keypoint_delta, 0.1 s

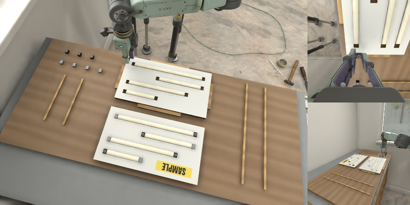R -89 648 462, -1 100 0, -23 0 -97, 16. Base. Camera 737, 3 93 37, 100 -3 0

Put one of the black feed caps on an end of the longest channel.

R556499488498499485506500517 B500500500
